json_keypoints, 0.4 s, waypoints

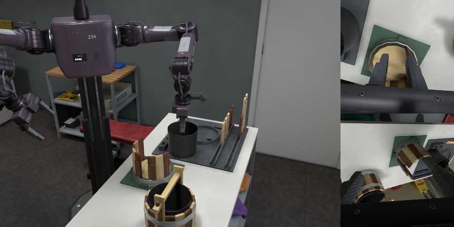R 537 -186 1216, -18 54 -82, -86 32 40, 110. L 501 368 1093, 1 0 -100, 93 -38 1, 27. Base. Camera 1660 -6 1778, -86 24 -45, 27 96 -1
{"right": {"points": [559.0, -250.3, 1314.4, 592.8, -206.6, 1189.7, 480.8, -165.5, 1241.5]}, "left": {"points": [500.2, 368.5, 1212.5, 522.4, 359.5, 1092.7, 479.2, 377.1, 1092.4]}, "base": [0.0, 0.0, 0.000]}

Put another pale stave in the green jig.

{"right": {"points": [559.7, -250.0, 1314.5, 593.5, -206.4, 1189.6, 481.6, -165.2, 1241.4]}, "left": {"points": [484.3, 438.4, 1219.5, 494.2, 417.1, 1099.6, 473.9, 459.1, 1099.5]}}
